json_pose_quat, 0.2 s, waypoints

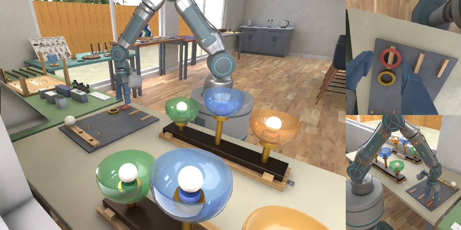R 469 -208 62, -3 11 -99, -31 94 11, 68. Base. Camera 737 805 484, -43 -79 -44, -88 47 1
{"arm": {"position": [0.469, -0.208, 0.062], "rotation": [0.006, 0.158, -0.986, -0.054], "gripper": 0.068}, "base": [0.000, 0.000, 0.000]}

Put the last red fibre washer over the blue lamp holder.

{"arm": {"position": [0.470, -0.212, 0.051], "rotation": [0.006, 0.161, -0.986, -0.052]}}
